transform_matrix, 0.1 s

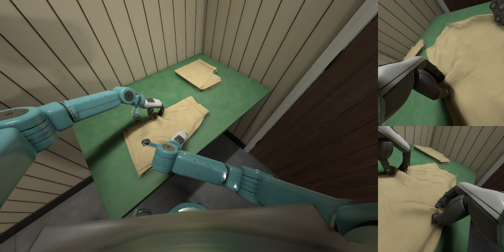R 428 38 19, 28 21 -94, 73 -68 6, 21, tips 16 29 125, 21 58 125, 5 72 124. L 604 136 19, 5 2 -100, -54 84 -1, 18, tips 15 -26 125, 21 -60 126, 4 -58 126. Base. Head -4 54. Camera 140 -5 551, 58 -4 -81, -7 -100 0
right matrix: 0.622 0.733 0.276 0.428 0.704 -0.677 0.213 0.038 0.343 0.062 -0.937 0.019; gripper: 0.021; thumb: 0.016 0.029 0.125; index: 0.021 0.058 0.125; middle: 0.005 0.072 0.124
left matrix: -0.839 -0.542 0.053 0.604 -0.542 0.840 0.021 0.136 -0.056 -0.011 -0.998 0.019; gripper: 0.018; thumb: 0.015 -0.026 0.125; index: 0.021 -0.060 0.126; middle: 0.004 -0.058 0.126
base: 0.000 0.000 0.000
head: -0.067 0.950

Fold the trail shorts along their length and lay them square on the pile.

right matrix: 0.624 0.733 0.271 0.428 0.703 -0.678 0.213 0.039 0.340 0.057 -0.939 0.015; gripper: 0.015; thumb: 0.015 0.034 0.125; index: 0.021 0.053 0.125; middle: 0.004 0.072 0.125
left matrix: -0.840 -0.540 0.048 0.603 -0.539 0.842 0.030 0.138 -0.057 -0.001 -0.998 0.014; gripper: 0.002; thumb: 0.015 -0.030 0.124; middle: 0.004 -0.052 0.126
